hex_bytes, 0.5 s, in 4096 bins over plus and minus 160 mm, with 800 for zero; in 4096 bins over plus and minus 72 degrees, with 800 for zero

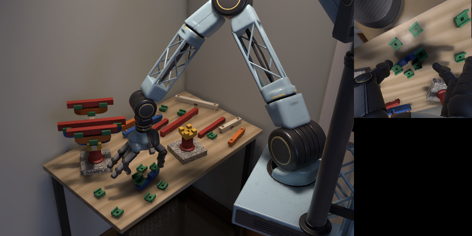R -108 1131 1345, -1 100 -1, -94 -1 -34, 103, tips 0 -64 176, 30 124 157, 0 62 178, -30 125 157. Camera 1226, 1 56 83, 100 -1 0

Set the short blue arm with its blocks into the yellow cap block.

79576481081580148714680075A8048008008008008C5803800800800
